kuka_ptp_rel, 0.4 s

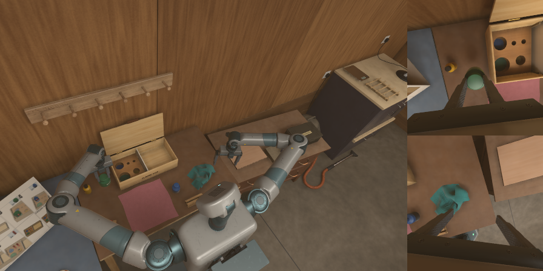R joints 111 74 -123 128 -94 76 -100, 439 -404 161, 0 0 -100, -45 -89 0, 128. L joints 94 41 -106 85 94 -77 43, 682 297 152, 1 0 -100, 0 -100 0, 47. Torso joints 751. Base. Camera -151 355 1537, 47 -42 -77, -51 -85 14

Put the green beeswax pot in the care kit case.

R: PTP_REL {A1 0.13, A2 -0.04, A3 0.07, A4 0.00, A5 0.16, A6 0.14, A7 0.00}
L: PTP_REL {A1 0.45, A2 -8.36, A3 1.45, A4 -1.84, A5 1.13, A6 -1.33, A7 6.43}
L: GRIP(36.7)
SET_torso({t1 -1.2})
